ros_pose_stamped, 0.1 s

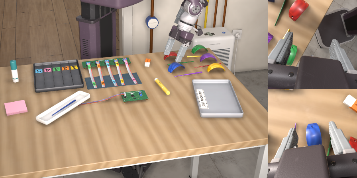R 392 -233 77, -21 -34 -92, -90 42 5, 66. L 343 -8 136, -23 -44 -87, -88 47 0, 78. Camera 1037 -1776 879, -41 76 -50, 88 48 1
right_pose: {position: {x: 0.3918, y: -0.2328, z: 0.0768}, orientation: {x: 0.529, y: -0.824, z: 0.089, w: 0.183}}
right_gripper: {position: 0.0663}
left_pose: {position: {x: 0.3432, y: -0.0081, z: 0.1361}, orientation: {x: 0.495, y: -0.830, z: 0.133, w: 0.221}}
left_gripper: {position: 0.0783}

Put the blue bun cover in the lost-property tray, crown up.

right_pose: {position: {x: 0.4142, y: -0.1899, z: 0.0711}, orientation: {x: 0.512, y: -0.828, z: 0.111, w: 0.197}}
right_gripper: {position: 0.0678}
left_pose: {position: {x: 0.3432, y: -0.0080, z: 0.1361}, orientation: {x: 0.496, y: -0.829, z: 0.133, w: 0.221}}
